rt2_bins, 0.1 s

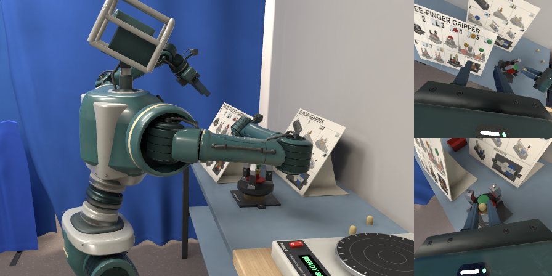R 494 8 175, 60 50 -62, 64 -77 1, 19. L 440 279 366, 70 -13 -70, -17 -99 1, 50. Base. Camera -376 -1155 580, 49 84 -23, 87 -50 3

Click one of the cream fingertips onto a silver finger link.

0 128 128 131 128 128 128 255 128 128 128 128 128 128 140 128 128 128
